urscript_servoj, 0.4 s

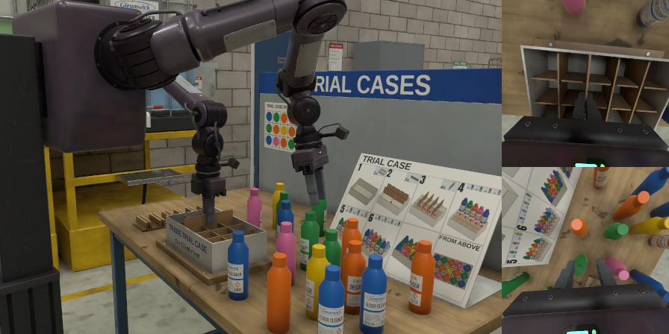R joints 116 41 -134 105 -68 3 38, 487 -283 1017, 7 -19 -98, -94 -35 0, 42. L joints 91 10 -116 102 -64 -5 -7, 374 2 919, 0 0 -100, -14 -99 0, 2. Torso joints 835. Base. Camera -332 -934 1290, 66 72 -19, 74 -68 1
servoj([2.0316, 0.7225, -2.3313, 1.8272, -1.1904, 0.0534, 0.6608]) # right
rq_move(159) # right
servoj([1.5798, 0.1732, -2.0295, 1.7806, -1.1237, -0.0926, -0.1224]) # left
rq_move(250) # left
set_torso([0.835])
set_base([0.000, 0.000, 0.0000])

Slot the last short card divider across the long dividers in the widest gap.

servoj([1.5475, 0.1483, -2.0792, 1.7340, -1.0702, -0.1112, -0.1432]) # left
rq_move(255) # left
set_base([0.000, 0.000, -0.0001])
